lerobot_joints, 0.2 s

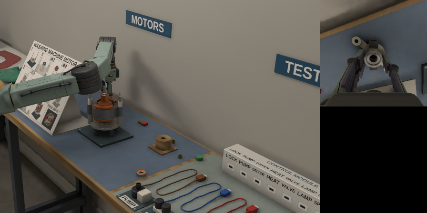R joints 35 102 -88 84 -78 93 -111, 791 85 44, 0 0 -100, -32 -95 0, 43. Torso joints 606. Base. Camera -238 -1481 791, 60 70 -38, 77 -64 4
{"j1.pos": 34.6, "j2.pos": 102.4, "j3.pos": -87.9, "j4.pos": 84.4, "j5.pos": -77.9, "j6.pos": 93.1, "j7.pos": -111.2, "grip.pos": 35, "t1.pos": 605.8, "forward.pos": 0.0, "left.pos": 0.0, "turn_left.pos": 0.0}

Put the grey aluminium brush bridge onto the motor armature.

{"j1.pos": 34.5, "j2.pos": 102.4, "j3.pos": -87.9, "j4.pos": 84.4, "j5.pos": -77.8, "j6.pos": 93.2, "j7.pos": -111.2, "grip.pos": 27, "t1.pos": 605.8, "forward.pos": 0.0, "left.pos": 0.0, "turn_left.pos": 0.0}
